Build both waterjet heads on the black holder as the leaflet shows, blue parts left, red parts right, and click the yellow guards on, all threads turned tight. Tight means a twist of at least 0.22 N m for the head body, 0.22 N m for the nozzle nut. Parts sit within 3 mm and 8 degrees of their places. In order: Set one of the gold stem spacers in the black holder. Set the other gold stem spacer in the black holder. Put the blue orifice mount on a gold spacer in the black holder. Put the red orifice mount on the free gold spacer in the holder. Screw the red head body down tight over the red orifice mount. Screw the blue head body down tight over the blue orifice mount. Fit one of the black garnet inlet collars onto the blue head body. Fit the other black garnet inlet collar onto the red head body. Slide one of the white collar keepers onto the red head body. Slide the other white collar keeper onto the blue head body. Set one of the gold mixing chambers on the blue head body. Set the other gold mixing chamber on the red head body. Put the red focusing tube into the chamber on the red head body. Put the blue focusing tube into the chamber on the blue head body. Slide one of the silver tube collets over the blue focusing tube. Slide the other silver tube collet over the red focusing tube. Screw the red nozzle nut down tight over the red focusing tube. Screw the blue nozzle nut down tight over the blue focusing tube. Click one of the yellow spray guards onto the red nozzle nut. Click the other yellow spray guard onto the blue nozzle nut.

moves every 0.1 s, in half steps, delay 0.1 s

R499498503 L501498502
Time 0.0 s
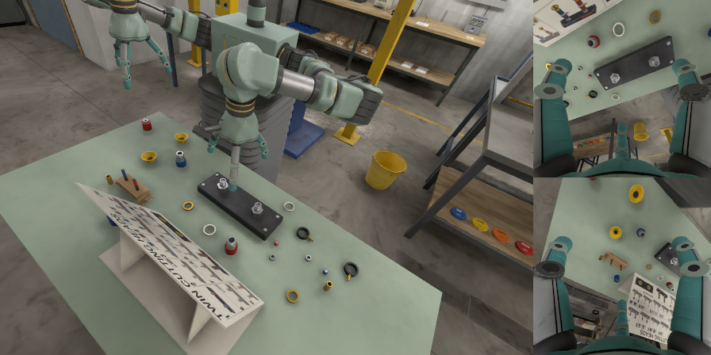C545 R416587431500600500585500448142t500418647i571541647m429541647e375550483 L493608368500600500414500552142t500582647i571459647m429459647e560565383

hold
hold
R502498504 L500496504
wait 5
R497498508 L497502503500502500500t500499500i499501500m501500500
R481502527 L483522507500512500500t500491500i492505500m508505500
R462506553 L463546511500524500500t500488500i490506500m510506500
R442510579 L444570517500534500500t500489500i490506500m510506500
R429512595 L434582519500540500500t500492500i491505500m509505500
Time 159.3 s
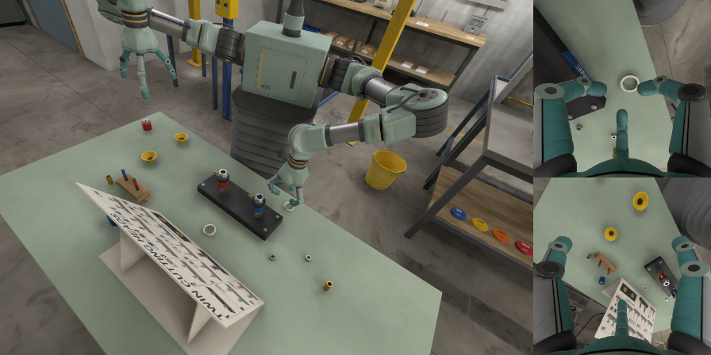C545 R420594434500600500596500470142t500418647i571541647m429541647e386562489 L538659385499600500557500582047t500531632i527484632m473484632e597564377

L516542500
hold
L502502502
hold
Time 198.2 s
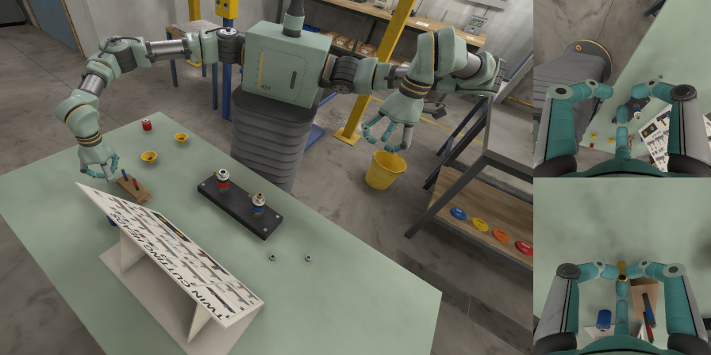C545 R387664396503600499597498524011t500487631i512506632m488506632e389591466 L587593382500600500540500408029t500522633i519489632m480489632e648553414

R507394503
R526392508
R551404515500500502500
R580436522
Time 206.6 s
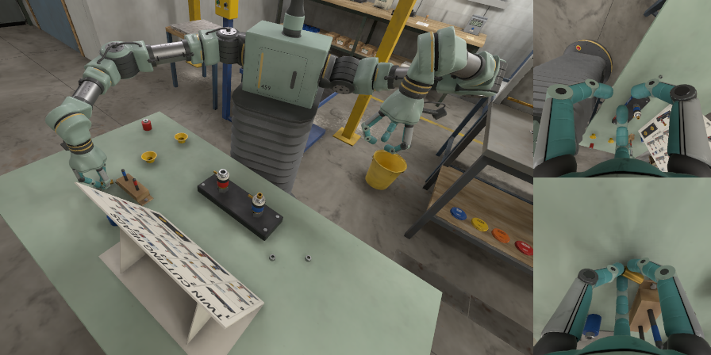C545 R381668391500600500585500553012t500494647i515509647m485509647e391593459 L587593382500600500540500408029t500522633i519489632m480489632e648553414

Rt500509493i483491491m517491491
Ri485492492m515492492
Rt500507496i485494492m515494492
hold
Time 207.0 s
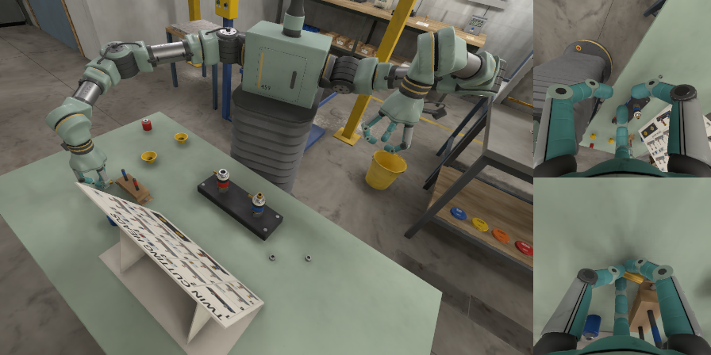C545 R381669391500600500585500553005t500497643i513505645m487505645e391593459 L587593382500600500540500408029t500522633i519489632m480489632e648553414

Ri485495492m515496492
hold
Rt500506497
R502496502
R502490502
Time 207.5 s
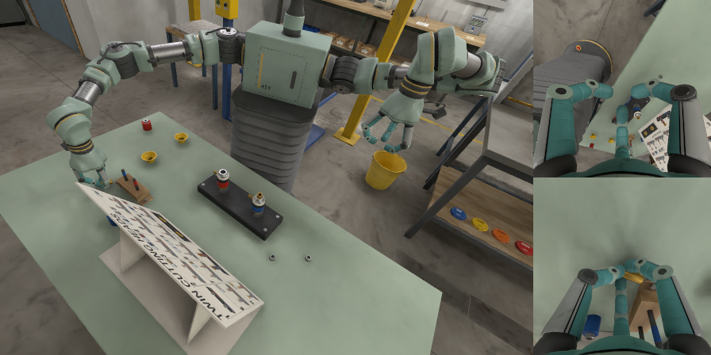C545 R381668391500600500585500553004t500498644i513505645m487505645e391593459 L587593382500600500540500408029t500522633i519489632m480489632e648553414

R500484502
R500478502
R500476502
R502470502
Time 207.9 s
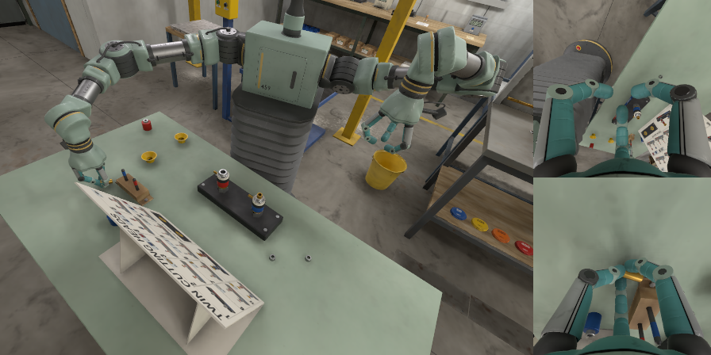C545 R381667391500600500585500553004t500498644i513505645m487505645e391592460 L587593382500600500540500408029t500522633i519489632m480489632e648553414

R502464502t500505497i484496492m515497493
R502456502
R500456502
R500468502
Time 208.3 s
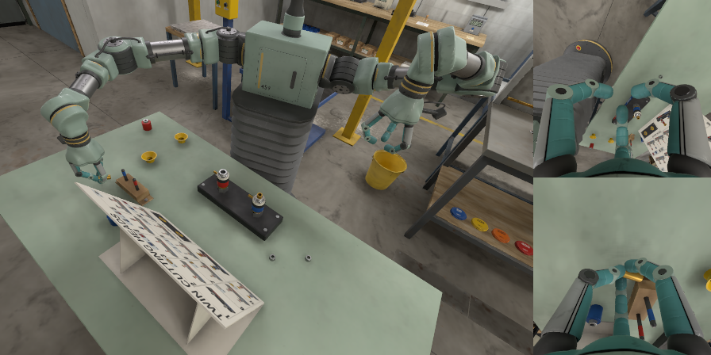C545 R381661391500600500585500553004t500498644i513505645m487505645e391589460 L587593382500600500540500408029t500522633i519489632m480489632e648553414

Rt500504497m516497492
hold
hold
hold
